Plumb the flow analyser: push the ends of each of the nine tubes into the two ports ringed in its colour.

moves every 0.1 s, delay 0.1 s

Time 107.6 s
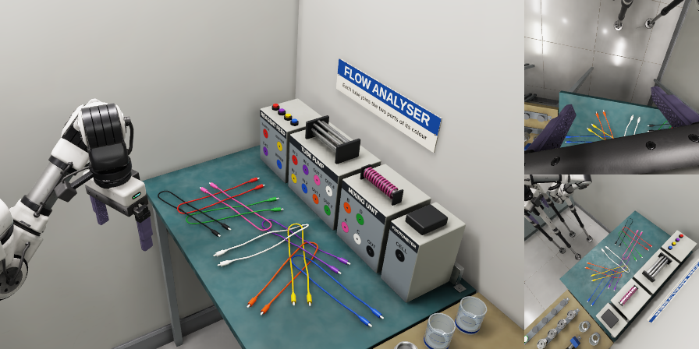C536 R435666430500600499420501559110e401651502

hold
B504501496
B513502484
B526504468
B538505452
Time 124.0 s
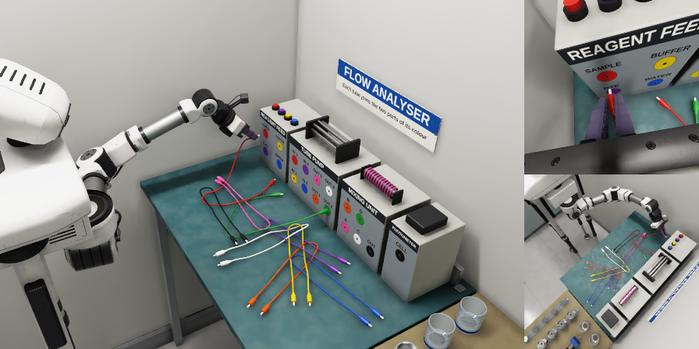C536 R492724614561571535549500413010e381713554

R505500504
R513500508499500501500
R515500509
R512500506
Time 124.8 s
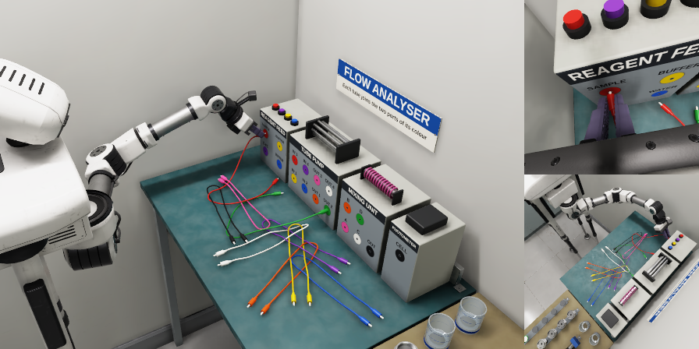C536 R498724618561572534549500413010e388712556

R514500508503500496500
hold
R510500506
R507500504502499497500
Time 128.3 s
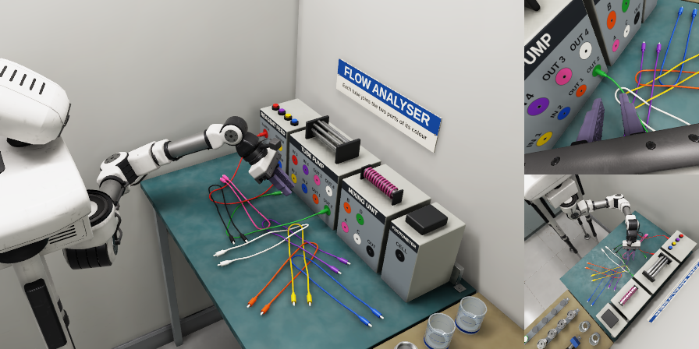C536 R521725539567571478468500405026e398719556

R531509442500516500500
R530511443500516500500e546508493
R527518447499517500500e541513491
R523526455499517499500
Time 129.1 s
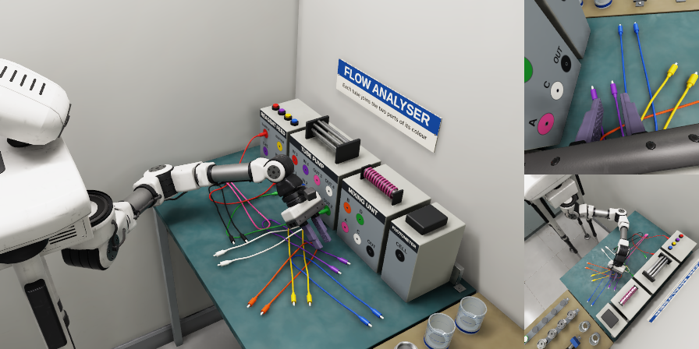C536 R540741502551571451431500428026e426726551

hold
R500500501
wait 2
R509509492501498502495
R518518484503496503500
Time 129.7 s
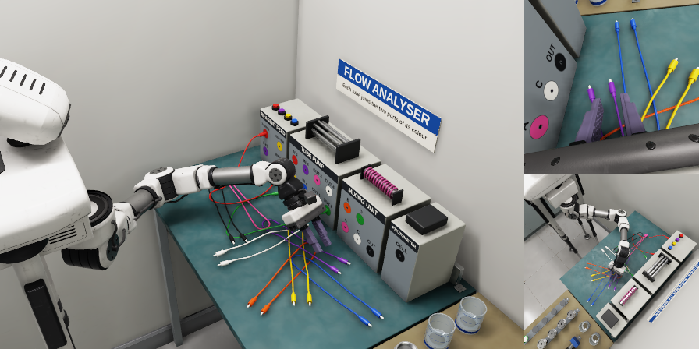C536 R540742502550571450429500429026e426727551

R520523482503496503500
R515522487502497502500
R508517493501498501500
R503512497501499500479
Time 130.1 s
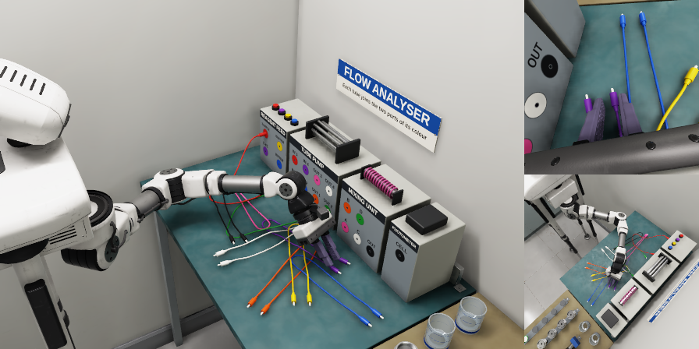C536 R547751495549574455433500426021e434727549

R501506499
hold
R500503500500500501500
hold
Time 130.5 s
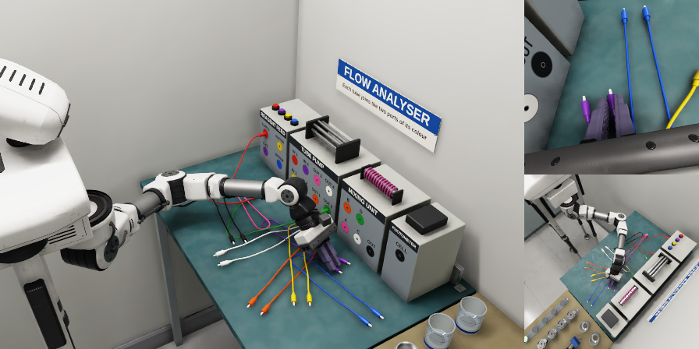C536 R548753495550575456433500426010e434728548

hold
R500487500500496500500
R499471503500492500500
R493456515500487499500
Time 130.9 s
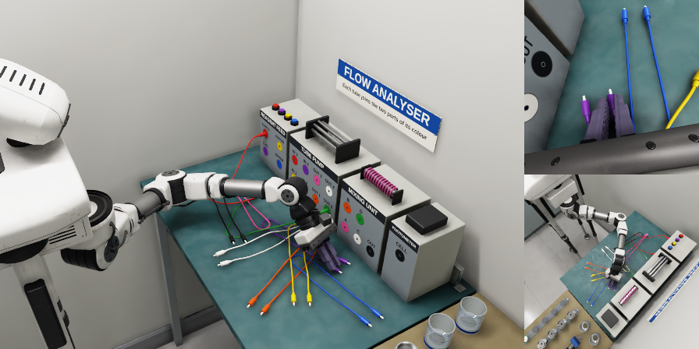C536 R548752495550575457435500424010e434727548

R485455528499484499500
R477469543499483499500
R471486552500484500500
R468497557500485500500e454506509
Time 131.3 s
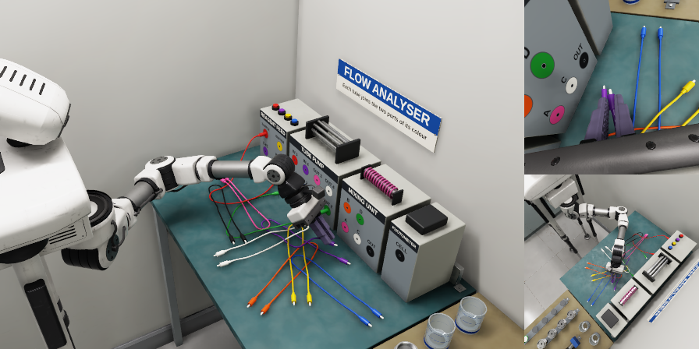C536 R542736505559574468452500412010e426718553

R468499557500486500500e455509506
R468501557500487499500e454506504
R468500557500487499500e455502502
R468500558500486500500e460505499
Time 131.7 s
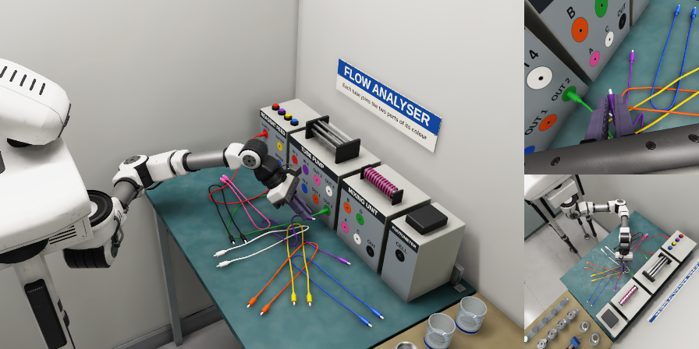C536 R529735529565573480471500404010e406721556

R468500557500486500500e464505497
R468500557500486500500e464502497
R468499558500486499500e467501496
R468499558500486500500
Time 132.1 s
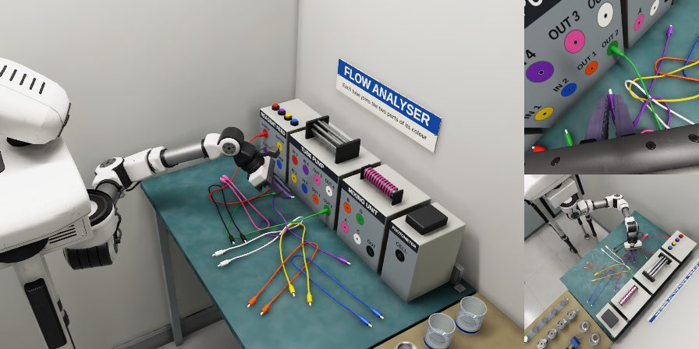C536 R516735553568573493490500400010e390722555

R468499557500486500500
R468500557501486500500
R468500557501486499500
R467500557500486499500
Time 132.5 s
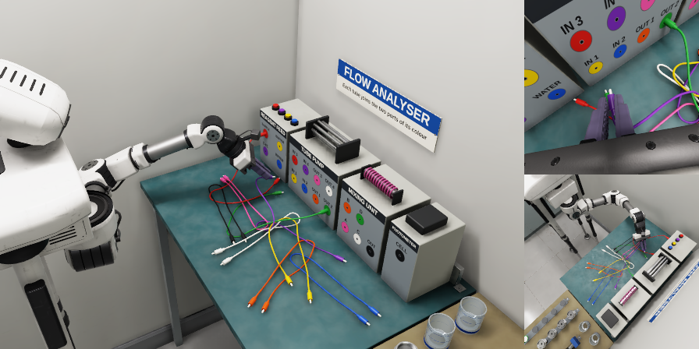C536 R502735576569572507511500401010e379722553

R468500557500486499500
R471503556501485500500
R477508553501484500500
R494516542501483500500
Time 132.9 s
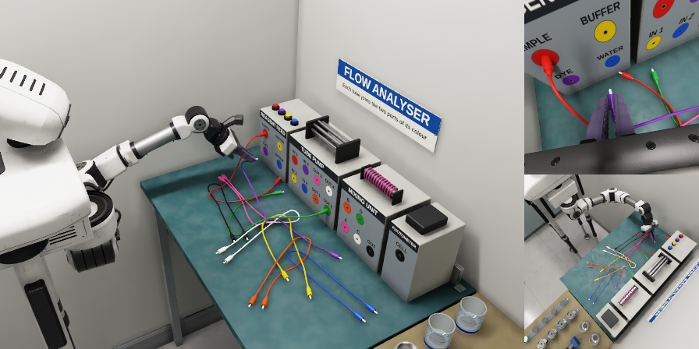C536 R489735600567571521531500405010e372722551

R512522529501485499500
R521517518501490500500
R519507512
R511500506
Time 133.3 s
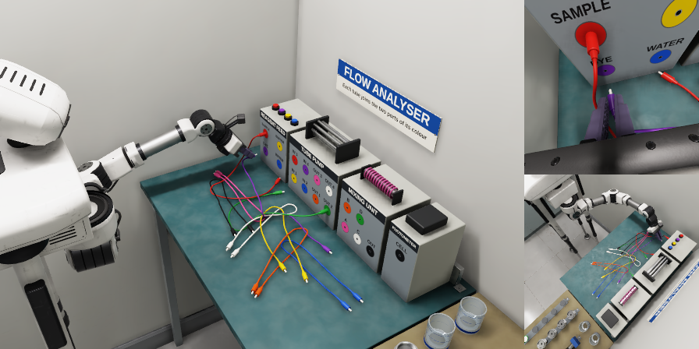C536 R491742614561571534549500413010e377723552

R504500502
hold
hold
hold
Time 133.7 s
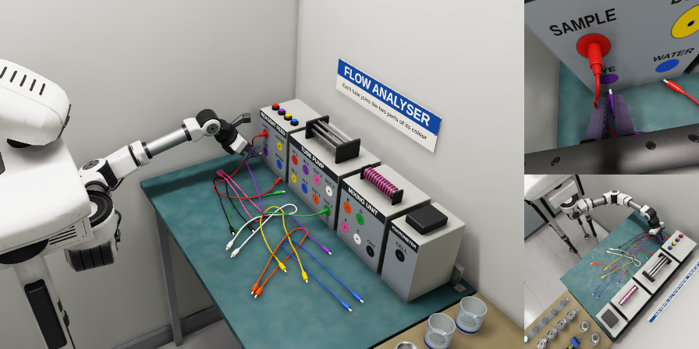C536 R494742615561571535550500413010e380722553

hold
hold
hold
R503499502498500502500
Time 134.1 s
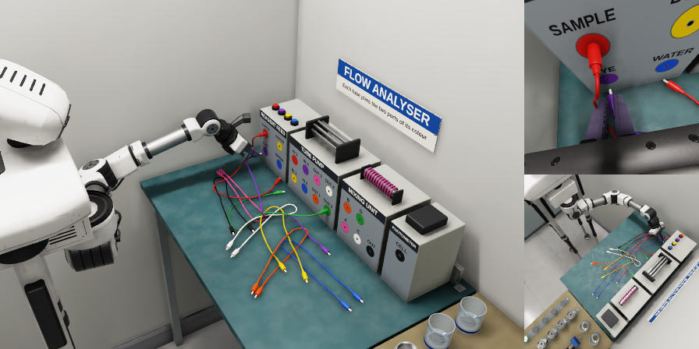C536 R494742615561571535549500413010e380722553

R505497503497500505500
R507497504
R507499504
R507500505
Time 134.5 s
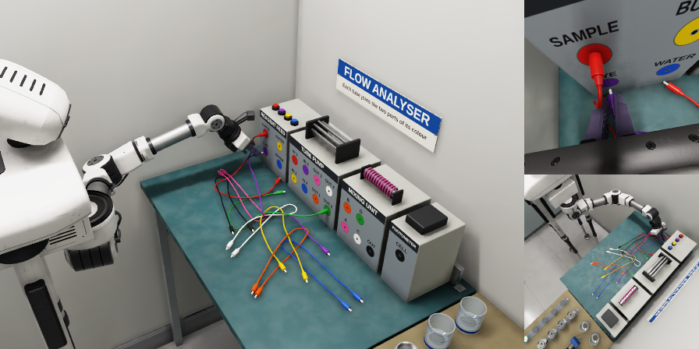C536 R495741616558575533549500413010e384719555

R508500505
R510500505501500499500
R512500506501500498500
R516501508502500496500
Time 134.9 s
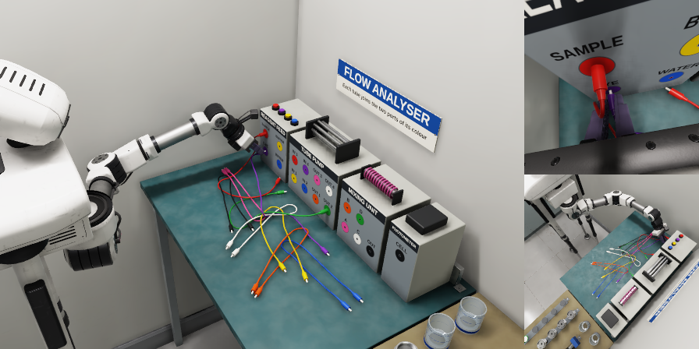C536 R498741618557575533549500413010e387718555

R518501510503500494500
R518501510504500494500
hold
R511501505503500497500
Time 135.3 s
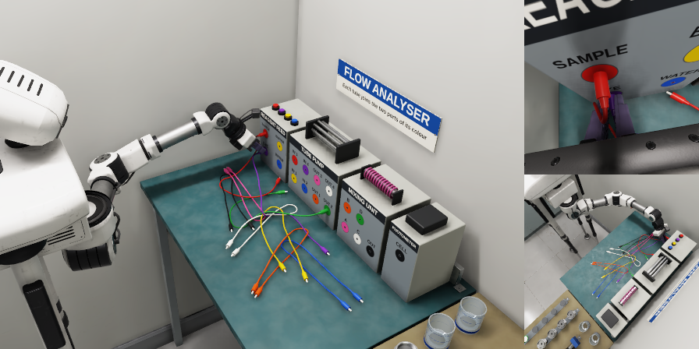C536 R499741619558574533549499413010e389719556

R507501503502500498500
R503501501
R501501499501500499500
R500501499
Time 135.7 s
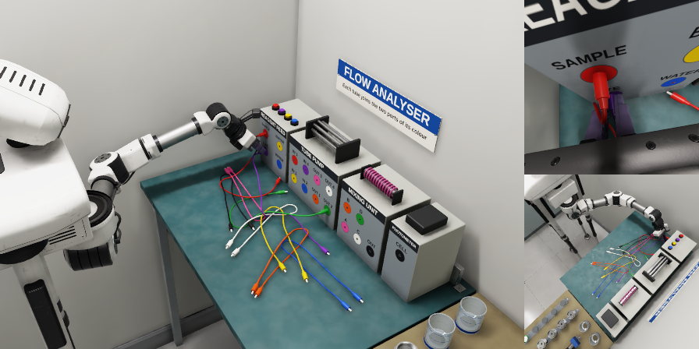C536 R499741619558574533550500413010e389718556

hold
hold
R501501499499501500513
hold
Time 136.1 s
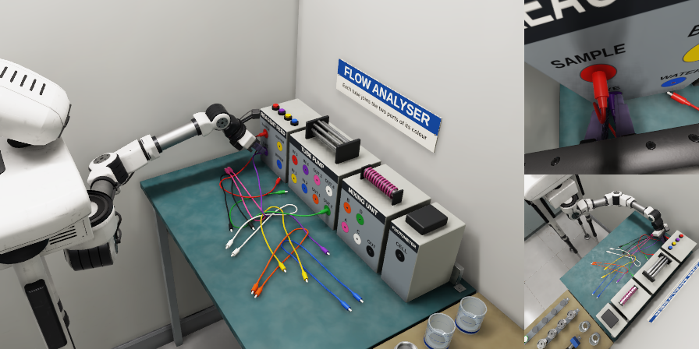C536 R499741619558574534550500413010e388719555

hold
hold
hold
hold
